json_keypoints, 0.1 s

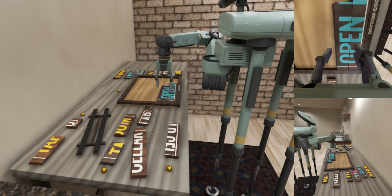R 485 -108 76, 0 0 -100, -100 1 0, 64. Base. Camera 385 924 479, 18 -89 -42, -98 -18 -4
{"arm": {"points": [484.9, -108.1, 195.6, 527.2, -108.6, 75.7, 442.9, -108.0, 75.6]}, "base": [0.0, 0.0, 0.000]}

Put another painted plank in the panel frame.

{"arm": {"points": [485.1, -108.3, 197.6, 527.3, -108.6, 77.6, 442.9, -108.0, 77.6]}, "base": [-0.1, -0.1, 0.000]}
